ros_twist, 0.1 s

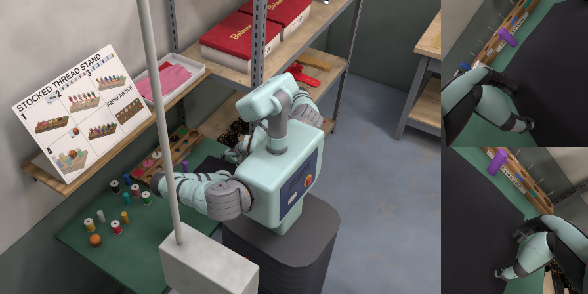R 378 -222 19, 0 1 -100, 100 1 0, 55, tips 12 6 105, 17 73 105, 3 72 105. L 346 -15 19, 2 0 -100, -100 -1 -2, 54, tips 13 -6 105, 18 -73 105, 3 -73 106. Base. Camera -491 890 1544, 45 -54 -71, -78 -62 -2

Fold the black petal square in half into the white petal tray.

right_twist: {linear: {x: -0.004, y: -0.003, z: -0.020}, angular: {x: 0.00, y: 0.00, z: 0.00}}
right_gripper: {position: 0.054}
right_thumb: {thumb_x: 0.000, thumb_y: 0.000, thumb_z: 0.000}
right_index: {index_x: 0.000, index_y: 0.000, index_z: 0.000}
right_middle: {middle_x: 0.000, middle_y: 0.000, middle_z: 0.000}
left_twist: {linear: {x: 0.002, y: 0.000, z: -0.024}, angular: {x: 0.00, y: 0.00, z: 0.00}}
left_gripper: {position: 0.054}
left_thumb: {thumb_x: 0.000, thumb_y: 0.000, thumb_z: 0.000}
left_index: {index_x: 0.000, index_y: 0.000, index_z: 0.000}
left_middle: {middle_x: 0.000, middle_y: 0.000, middle_z: 0.000}
cmd_vel: {linear: {x: 0.000, y: 0.000}, angular: {z: 0.00}}
